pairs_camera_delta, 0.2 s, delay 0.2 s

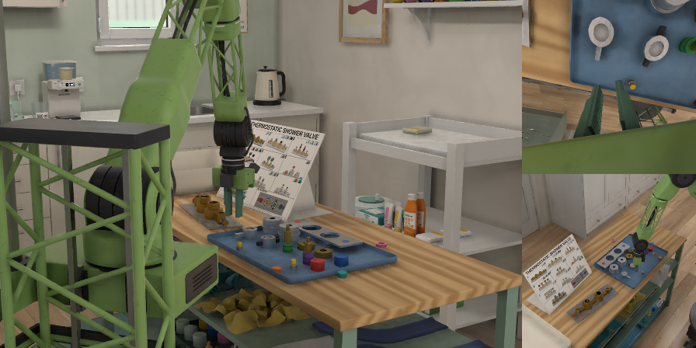R -75 120 2133, 0 98 21, 86 10 -50, 22. Base. Camera 628, 0 -98 -20

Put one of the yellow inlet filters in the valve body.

position x=+16 y=+44 z=-51 rotation rx=-0.6 ry=+1.5 rz=+0.4 | base forward=+0 left=+0 turn_left=+0.0
